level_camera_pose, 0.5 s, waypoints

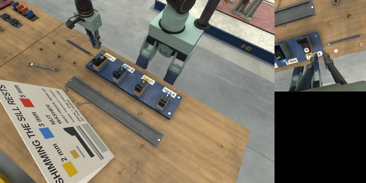R -170 573 570, 3 100 7, -84 -1 55, 21. Base. Camera 689, 7 88 47, 100 -8 0
R458643393503600507416499555021 B500500500

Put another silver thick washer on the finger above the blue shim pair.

R485641370508599512416500555018
